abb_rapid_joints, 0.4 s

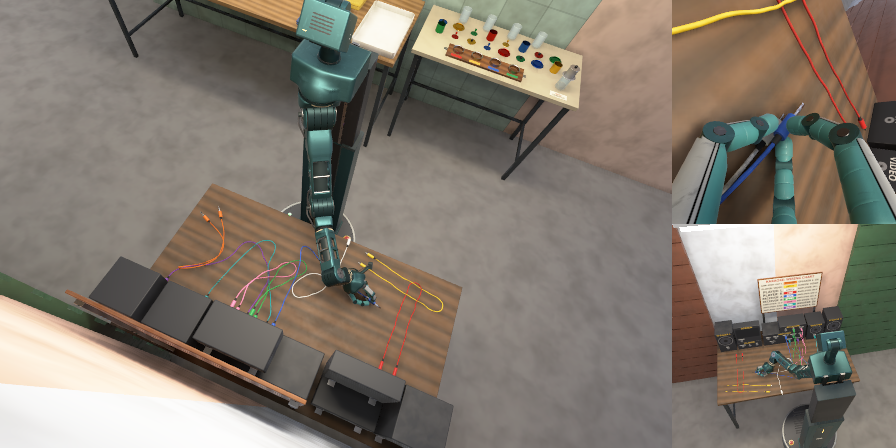R joints -34 25 61 42 -96 -2, 401 410 25, 10 77 -63, 90 19 38, 14, tips 0 -16 152, 10 6 151, -15 9 153. Torso joints 687. Base. Camera 869 305 1374, -47 -10 -88, -39 91 11
MoveAbsJ [-34.4,25.4,61.4,42.0,-96.3,-2.2], vmax, fine, tool0;
g_MoveTo 13.5;
Set_thumb [0.0,-15.6,152.3];
Set_index [10.5,6.0,150.8];
Set_middle [-15.1,8.7,152.8];
Set_torso [686.7];
Set_base [0.0,0.0,0.0];

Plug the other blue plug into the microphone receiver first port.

MoveAbsJ [-34.5,25.1,61.3,42.0,-95.7,-2.5], vmax, fine, tool0;
g_MoveTo 12.0;
Set_thumb [0.0,-13.4,152.2];
Set_index [11.5,6.9,151.4];
Set_middle [-12.5,7.4,152.6];
Set_base [0.1,0.0,0.0];
